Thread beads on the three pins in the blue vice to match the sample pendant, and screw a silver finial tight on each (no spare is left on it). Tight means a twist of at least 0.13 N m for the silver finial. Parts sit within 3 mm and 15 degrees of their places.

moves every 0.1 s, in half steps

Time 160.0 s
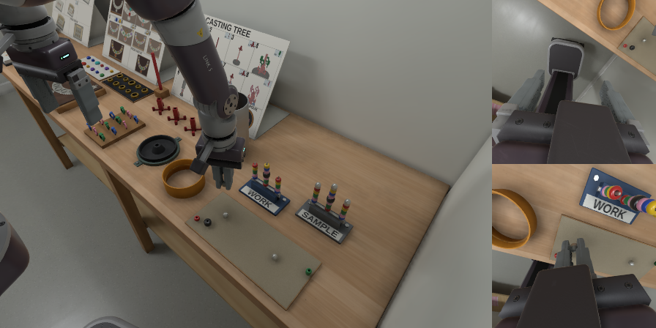C545 R487628364500600501599500483012e467510335 L420579360500600500593500464094e376473335

R558446538497470500500
R561464546500472500500
R555480546500478500500
R541492535500488500500
R523498525
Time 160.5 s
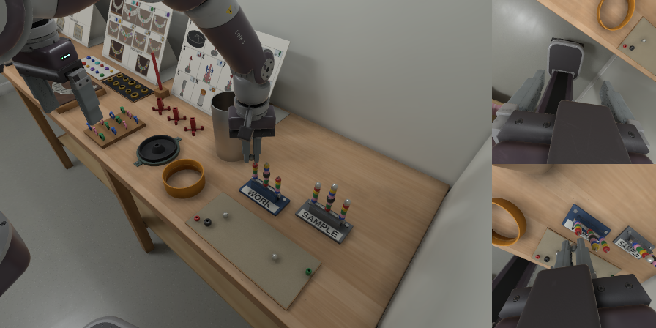C545 R502620375499600500600501505012e471514336 L421579360500600500593500464094e376473335

R509498511
R500496503
hold
hold
R497508500
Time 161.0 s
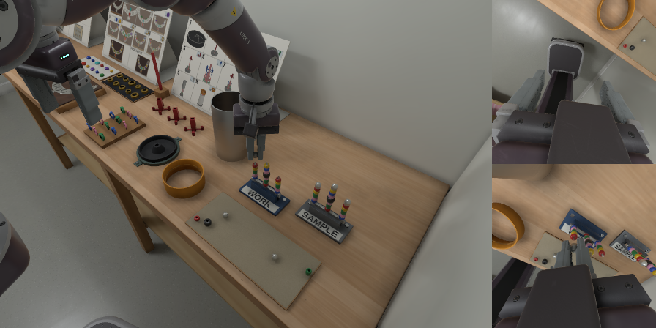C545 R504620377500600500600500505012e472515337 L420579360501600500593500464094e376473335

R499518501
R499518501
R496514499
R496510499
R497508497
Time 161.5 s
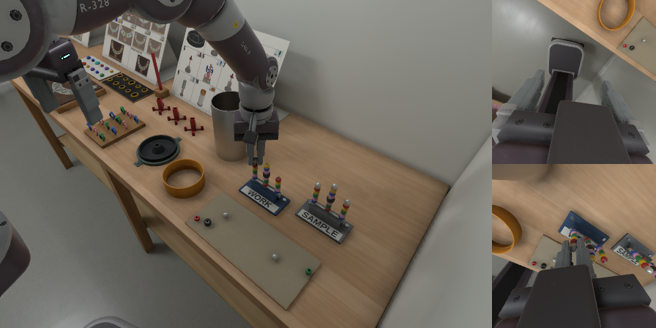C545 R504625378500600500600500505012e472519338 L420579360500600500593500464094e376473335

R499506499
R497506500501506499500
R497502500501544499500
R497502500500586500500
R497502500500604500500
